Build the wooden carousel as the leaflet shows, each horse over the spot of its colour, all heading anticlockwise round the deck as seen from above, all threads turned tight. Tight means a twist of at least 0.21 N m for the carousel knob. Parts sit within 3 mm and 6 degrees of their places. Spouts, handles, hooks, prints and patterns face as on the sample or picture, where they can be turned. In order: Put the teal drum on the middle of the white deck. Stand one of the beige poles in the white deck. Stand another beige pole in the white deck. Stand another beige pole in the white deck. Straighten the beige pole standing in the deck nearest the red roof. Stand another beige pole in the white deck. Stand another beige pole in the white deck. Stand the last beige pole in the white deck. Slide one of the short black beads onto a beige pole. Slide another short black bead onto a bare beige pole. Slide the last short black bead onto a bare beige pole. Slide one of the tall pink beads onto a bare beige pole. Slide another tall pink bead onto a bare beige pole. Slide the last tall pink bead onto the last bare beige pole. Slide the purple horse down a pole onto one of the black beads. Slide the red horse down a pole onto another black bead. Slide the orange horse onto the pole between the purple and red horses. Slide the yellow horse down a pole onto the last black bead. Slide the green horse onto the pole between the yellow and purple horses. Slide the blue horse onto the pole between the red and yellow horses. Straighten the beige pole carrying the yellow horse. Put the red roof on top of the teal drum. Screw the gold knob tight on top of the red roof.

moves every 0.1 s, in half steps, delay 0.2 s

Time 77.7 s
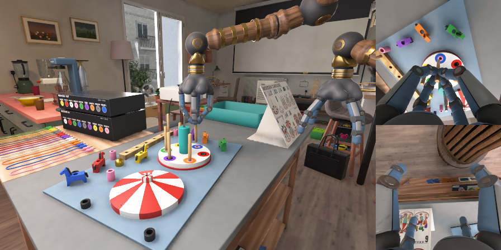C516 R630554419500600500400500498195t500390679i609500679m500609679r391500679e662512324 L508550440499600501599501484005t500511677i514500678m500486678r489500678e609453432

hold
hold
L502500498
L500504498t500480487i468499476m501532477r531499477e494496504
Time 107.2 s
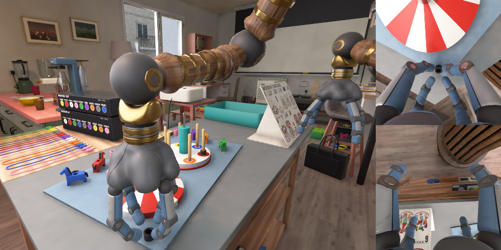C516 R630554419500600500400500498195t500390679i609500679m500609679r391500679e663512324 L480575330500600500567500574033t500526679i526500679m500474679r474500679e546486408

L504512498
hold
hold
Li500501500
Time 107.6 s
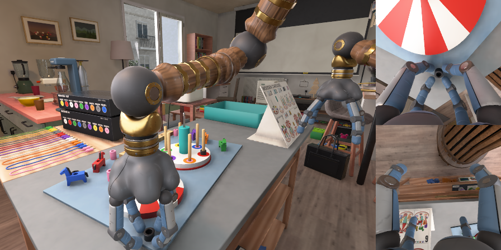C516 R630554419500600500400500498195t500390679i609500679m500609679r391500679e663512324 L480580330500600500567500574033t500526679i526500679m500474679r474500679e546487407

Lt500497500i497501500m500502500r502500500
Lt500495500i495501500m500505500r504500500
Lr505500500
L502504496t500494500i494501500m500505500r505500500
Lt500495500i494501499m500505500r505500500
Lt500495500i494500499m500505500r505500500
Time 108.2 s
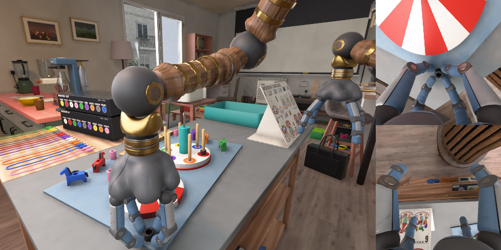C516 R630554419500600500400500498195t500390679i609500679m500609679r391500679e663512324 L480580331499600501567500574025t500522679i525499679m500477679r477500679e546487407

Li493500499m500503500r505500500
Lt500500499m500500499r500500499
Lt500497498i496500498m500506497r504500498
Lt500493496i491500495m500512494r509500495
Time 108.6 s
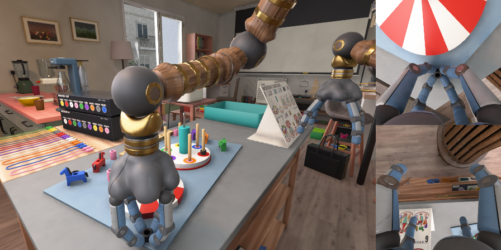C516 R630554419500600500400500498195t500390679i609500679m500609679r391500679e663512324 L479580331499600501567500574019t500518679i521500680m500479680r481500679e546487407

Lt500489495i486500492m500517492r515500492
Lt500489495i485499492m500517491r515500492
L506500498
L506484498m498516491
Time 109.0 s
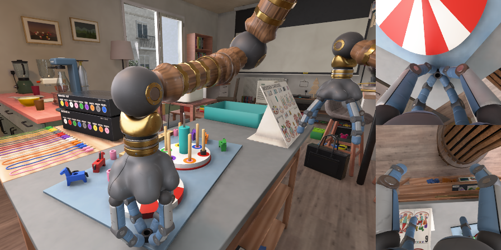C516 R630554419500600500400500498195t500390679i609500679m500609679r391500679e663512324 L479580330499600500567500574017t500517679i520500679m501480679r482500678e546488407

L504462498
L502434506
L505414516e495470530
L505412536500498500500
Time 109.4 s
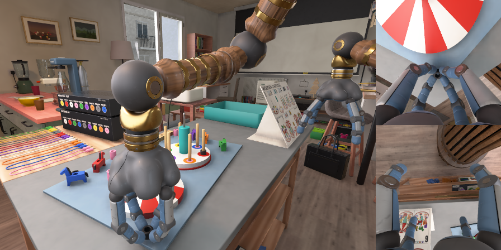C516 R630554419500600500400500498195t500390679i609500679m500609679r391500679e663512324 L480576330500600500567500574016t500516679i519500679m500481679r482500678e546487408

L508422556500496500500
L509438578500496498500
L511452592500494498500
L512464598500494498500
